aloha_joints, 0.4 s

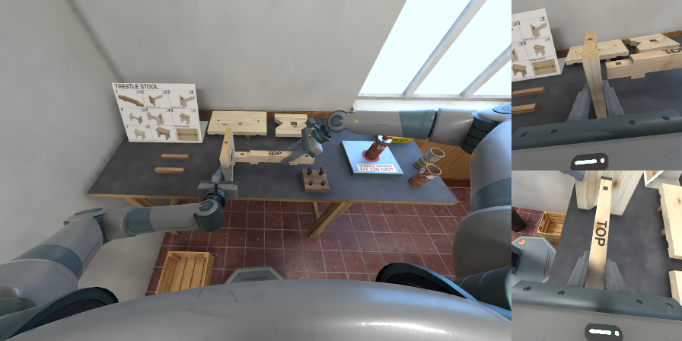R joints 83 50 -108 99 -63 38 -56, 605 -165 122, 6 64 -76, 99 -10 -1, 30. L joints 39 34 -86 132 154 90 81, 555 87 136, 92 -9 -38, -10 -99 0, 26. Torso joints 836. Base. Head -4 54. Camera 129 -6 702, 58 -4 -81, -7 -100 0
[0.682, 0.586, -1.501, 2.299, 2.690, 1.578, 1.416, 0.20, 1.452, 0.876, -1.891, 1.720, -1.093, 0.667, -0.980, 0.23, 0.836, 0.000, 0.000, 0.000, -0.069, 0.942]

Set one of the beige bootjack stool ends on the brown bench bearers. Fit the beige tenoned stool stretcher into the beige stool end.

[0.679, 0.587, -1.504, 2.298, 2.673, 1.576, 1.419, 0.12, 1.451, 0.857, -1.891, 1.714, -1.087, 0.671, -0.962, 0.00, 0.837, 0.000, 0.000, 0.000, -0.069, 0.942]
